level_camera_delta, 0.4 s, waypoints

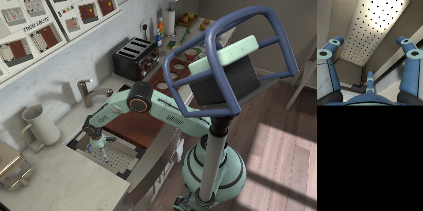R -341 1072 645, 1 100 0, -50 1 -87, 133, tips 0 -75 146, 64 37 147, -64 37 146. Base. Camera 1299, -1 73 69, 100 1 0

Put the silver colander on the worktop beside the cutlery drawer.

R501556500500500500500t500500500i501500499m500500500
